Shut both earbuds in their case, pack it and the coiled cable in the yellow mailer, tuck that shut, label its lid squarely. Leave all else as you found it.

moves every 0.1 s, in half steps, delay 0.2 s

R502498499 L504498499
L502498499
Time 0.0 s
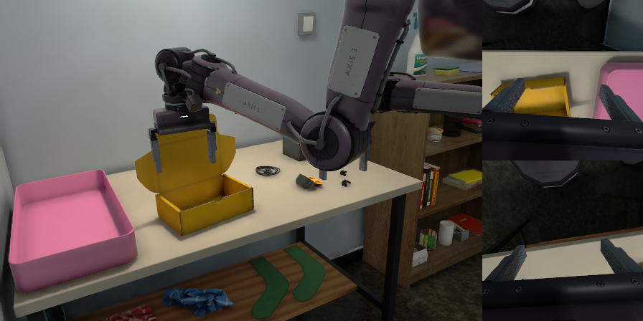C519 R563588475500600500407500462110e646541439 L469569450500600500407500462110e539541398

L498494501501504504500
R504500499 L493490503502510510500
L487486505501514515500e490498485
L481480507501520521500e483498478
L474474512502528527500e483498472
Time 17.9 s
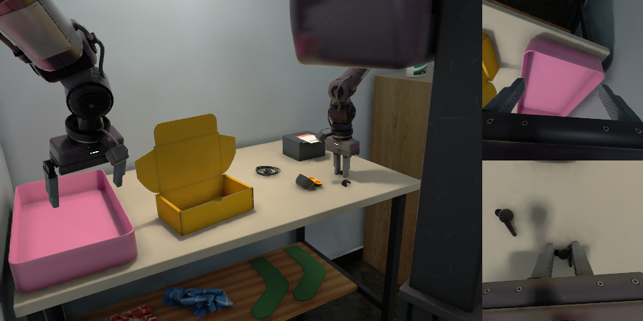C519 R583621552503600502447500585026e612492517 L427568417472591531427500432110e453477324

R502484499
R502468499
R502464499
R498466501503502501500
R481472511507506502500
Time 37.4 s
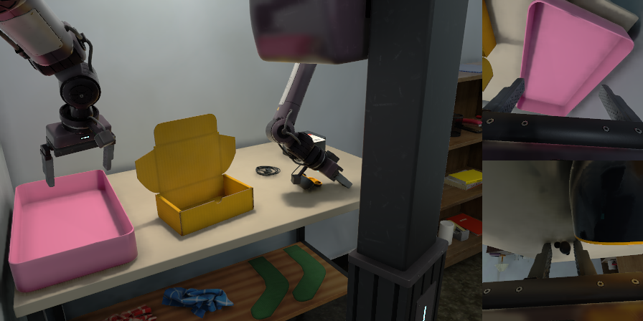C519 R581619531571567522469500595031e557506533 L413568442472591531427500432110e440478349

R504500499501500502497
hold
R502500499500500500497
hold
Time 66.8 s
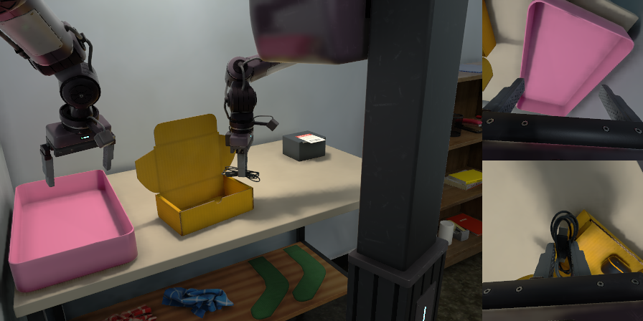C519 R497599507497600505481504402022e564510533 L413568442472591531427500432110e440478349

R466534483
R486548492
R499560498
R504558499
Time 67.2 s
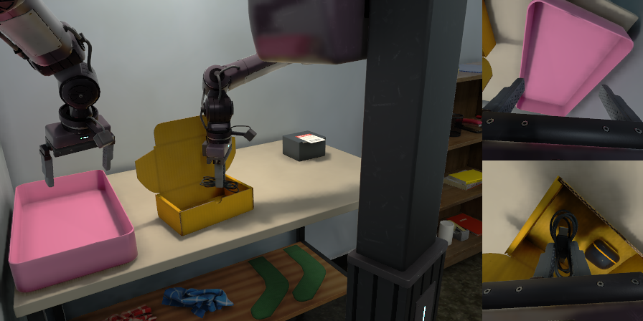C519 R483604501496600506482505402022e551512526 L413568441472591531427500432110e440478349

R503546501
R502532499
R502520499
R504510500
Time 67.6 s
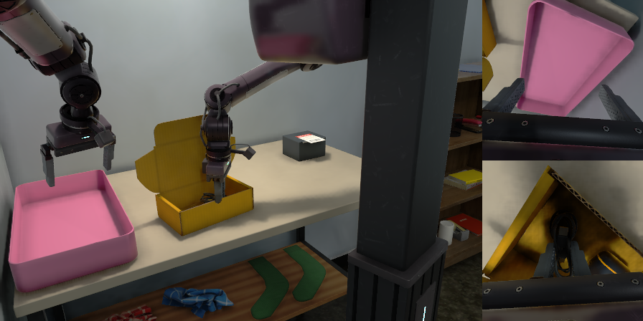C519 R483616501496600506483505402022e550515522 L414568442472591531427500432110e440478349

hold
R504500500
hold
hold
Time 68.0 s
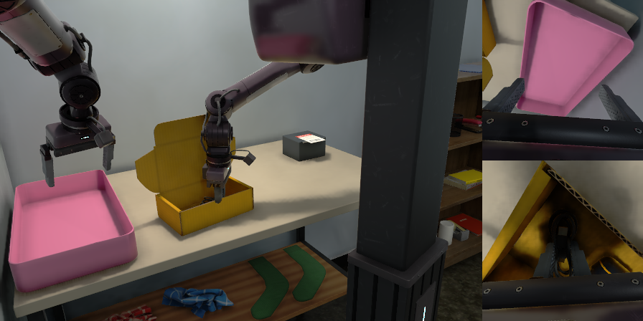C519 R483619501496600506483505402022e550516521 L413568442472591531427500432110e440478349

R502498499500500500540
hold
hold
hold
hold
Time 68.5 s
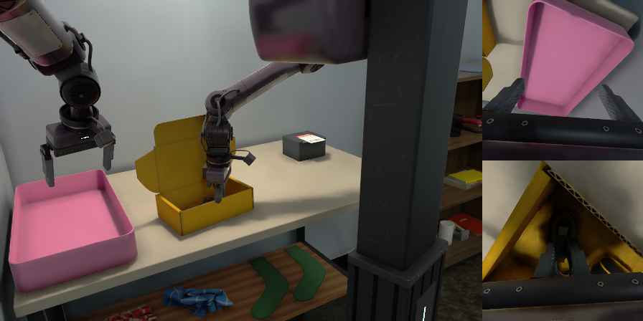C519 R483619501496600506483505402022e549516521 L413568442472591531427500432110e440478349

hold
hold
hold
R504494500
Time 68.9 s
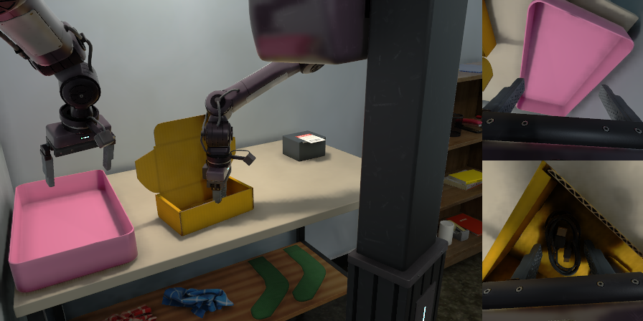C519 R483619501496600506483505402062e549516521 L413568442472591531427500432110e440478349

R504484500
R503468501
R502450499
R502436499
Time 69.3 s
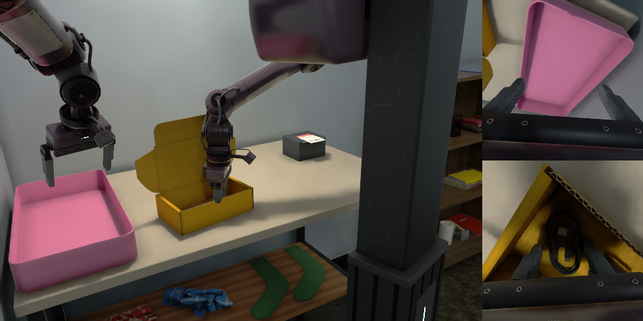C519 R483618501496600506483505402062e550516522 L413568442472591531427500432110e440478349

R503434501e496478517
R503442501e492478514
R502458499
R502476499
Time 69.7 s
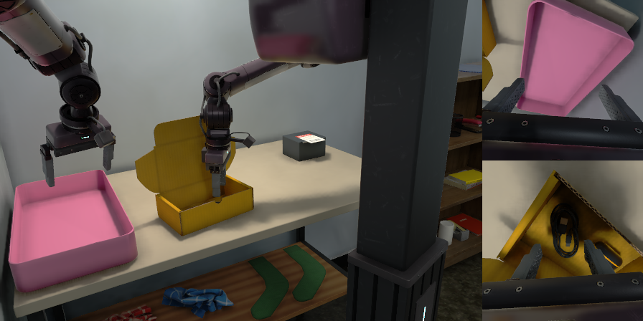C519 R483605501496600506483505402062e551513526 L413568442472591531427500432110e440478349

R503488501
hold
hold
R512488491500486500494 L505490502495514504460
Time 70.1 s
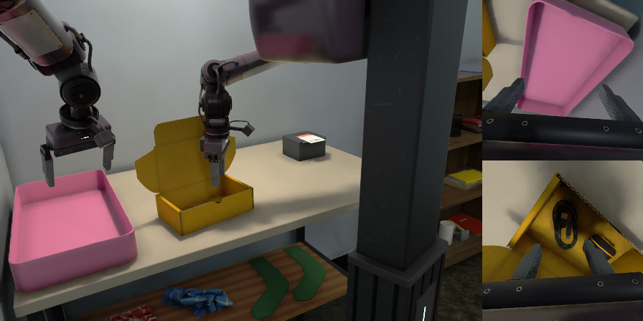C519 R483599501496600506483505402062e551510527 L413568442472591531427500432110e440478349

R524474478500468500500 L507482508490532508460
R539456466503446501500e499454532 L510472515483554513460
R551444460503426501500e488416547 L514466525478574517500
R555436469502410499500e496412546 L518468538475588518460
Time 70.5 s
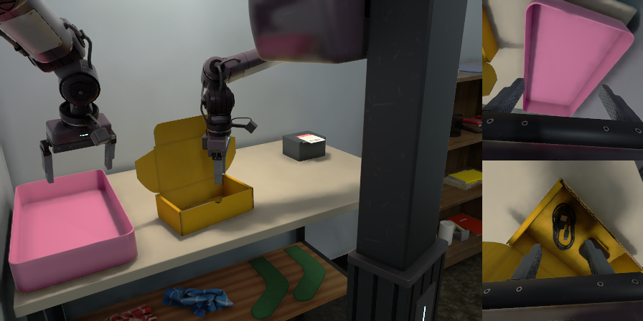C519 R485596499495600505494505400062e552509529 L414567442473591531419496441110e440478350

R551436483502402499494e511432536 L522478547475596520460
R537448497504396500500e520446531 L519486546478600521460
R524462508507392502494 L518492536478600521460
R516466513508392504500 L516494530480600520500e478508544
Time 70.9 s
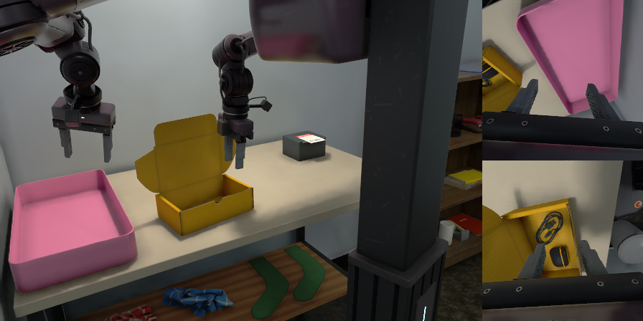C519 R495583492491600503556508417050e553493539 L417561450480593530403478504070e439489356

R513466519508392505494 L517496528482602520500e473490542
R514468525509392507500 L516496530484602521500e474488544
R512470527511390507494e543466518 L518496536488604519500e474488546
R511472530514392508500 L519496540490604519500e475484548
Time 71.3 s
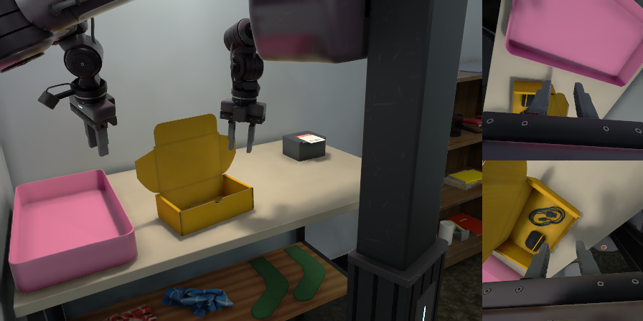C519 R499575495487599500598513485038e559483544 L420560458488595528438471573030e434492365

R507474531514392510500 L519496540492602518500e476484551
R503478531515392512500 L519496540494602517500e479486553
R499480537515394512500 L518498536494604517500e481484552
R491484561517400511500 L517498534498604518500e486488548
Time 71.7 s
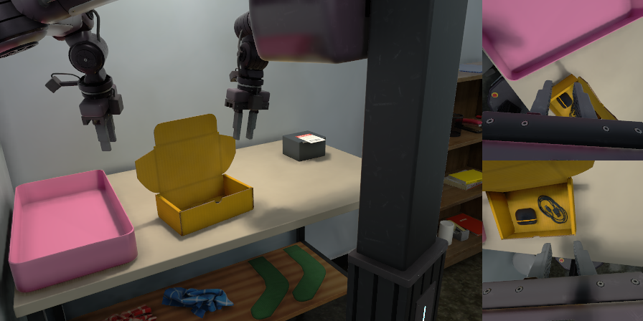C519 R501569502482598497576516563032e568475547 L424559466496596526513475596030e429489375

R480490584517406511500 L516498532502604516500e487482545
R472498591515416512500 L516500530501604515500e488484543
R469506584512426510500 L513500529504604516500
R476508560511446507500 L517504534506604515500
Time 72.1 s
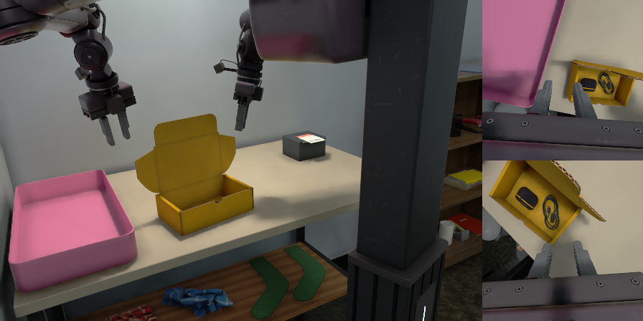C519 R498566515478597493509509599032e575468548 L427559474504597524581483557030e426485385

R484504538508466505500 L519510540507602512500
R494500517504484505500 L518522536509594512500
L517532528510582509500
R503500497500500500500 L513528517507562508500
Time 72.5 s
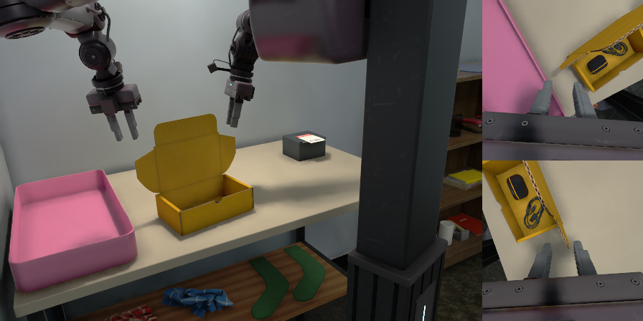C519 R492567529476597491467501594032e575466548 L430561483512597521598492482030e424484395

R503500497 L507518508506540504500
L503508501503520503500
hold
L502498499500500500500
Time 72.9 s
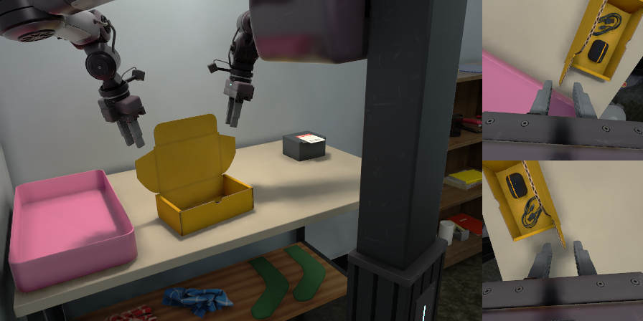C519 R492567530476597490465500594032e575466548 L433567487516597520578499438030e425485401

hold
hold
R501514497502500499496 L505516496500498500497
R502532495 L507532495
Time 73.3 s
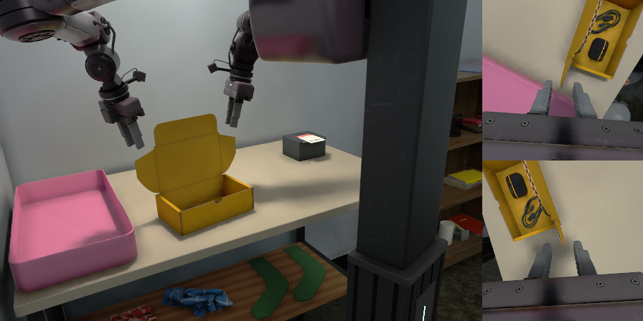C519 R492567530476597491465500594032e575466548 L432567487516597520577500436030e425485401

R504542492 L509542495
R503544490 L509544495502498499497
R505538492501498502497 L508540493
R507530491 L508530493500500500497
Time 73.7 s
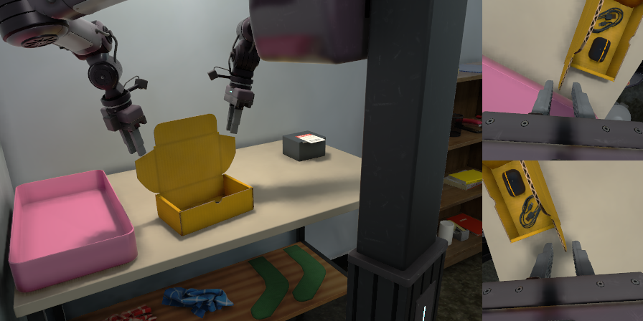C519 R493574529476597491465500594028e573469548 L433573487516597520577500436027e426488401

R504516494500500500497 L507514495
L503504497500500500497
R502498499500500500497
L502498499500500500497
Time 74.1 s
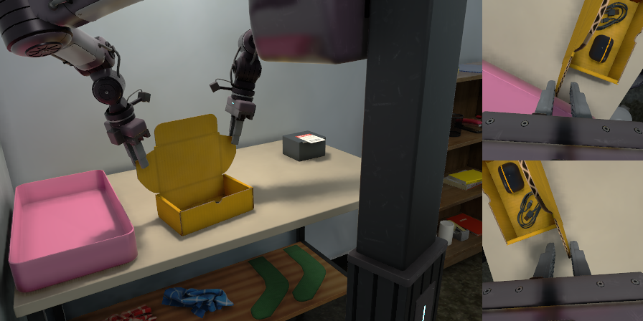C519 R493580528476597491465500594022e572473548 L435580486517597520577500437021e426491401

R502498499500500500497
L502498499501500502497
R502498499500500500497
L503500497500500500497
